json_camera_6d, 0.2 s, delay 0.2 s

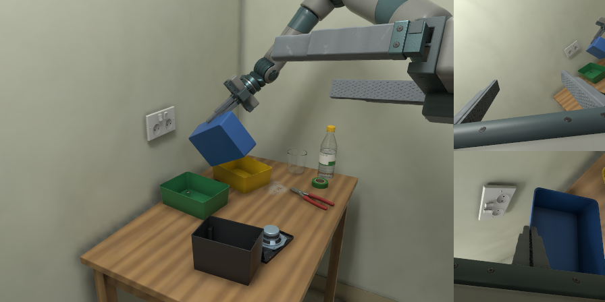R -54 -101 1224, -74 68 0, 64 70 33, 2. L 104 -92 414, -73 -15 66, 64 17 75, 128. Camera 1351, 1 -93 -37
{"right": {"position": [-0.054, -0.101, 1.224], "rotation": [-0.218, -0.244, 0.945, 0.640, 0.696, 0.327], "gripper": 0.002}, "left": {"position": [0.104, -0.092, 0.414], "rotation": [0.223, -0.975, 0.025, 0.642, 0.166, 0.749], "gripper": 0.128}}

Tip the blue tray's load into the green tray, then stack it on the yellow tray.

{"right": {"position": [-0.025, -0.090, 1.253], "rotation": [-0.319, -0.518, 0.794, 0.754, 0.368, 0.544], "gripper": 0.000}, "left": {"position": [0.104, -0.092, 0.414], "rotation": [0.224, -0.974, 0.024, 0.642, 0.166, 0.749], "gripper": 0.128}}
